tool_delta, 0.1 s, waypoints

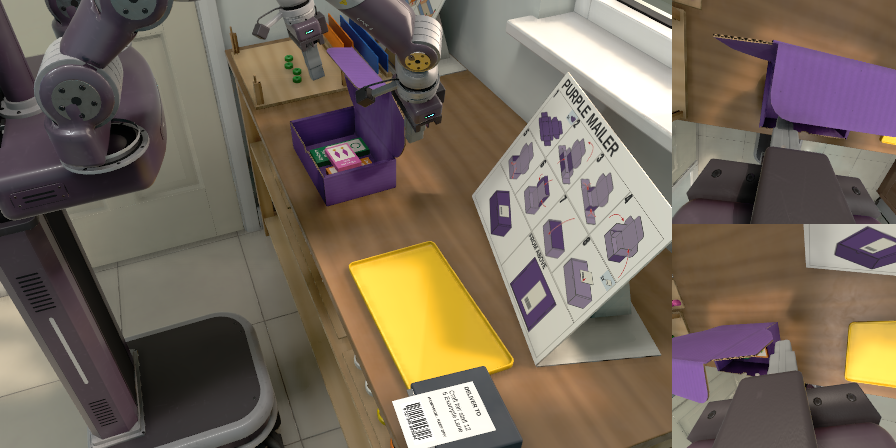R 101 607 950, 1 93 36, 36 33 -87, 0. L -82 595 1190, 18 98 1, 34 -6 -94, 0. Base. Camera 793, -4 65 76, 100 7 0

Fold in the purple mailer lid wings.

R501494503499500500500 L508417495491493499500 B500500500
